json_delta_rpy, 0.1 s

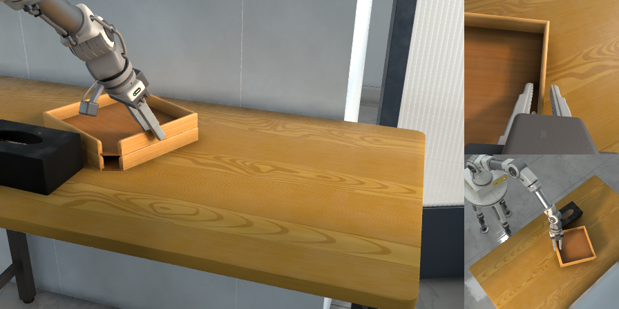R 735 80 57, 45 -23 -86, -44 -90 0, 26. Camera -216 -377 537, 85 26 -45, 30 -95 1

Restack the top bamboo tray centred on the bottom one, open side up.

{"arm": {"position": {"x": -1.1, "y": 0.3, "z": 1.3}}}
